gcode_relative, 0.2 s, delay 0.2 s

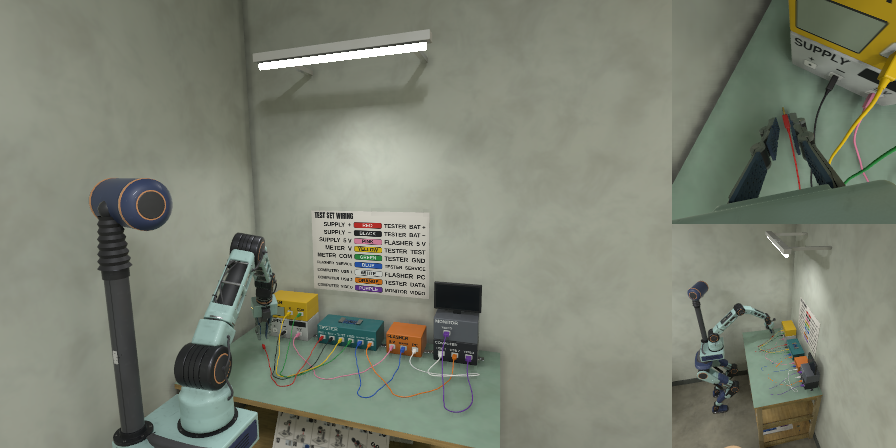R 651 222 805, 28 26 -93, 68 -73 0, 20. Base. Camera -752 -683 1510, 92 37 -15, 37 -93 -3

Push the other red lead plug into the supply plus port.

G91 G1 X-0.2 Y0.1 Z-14.1
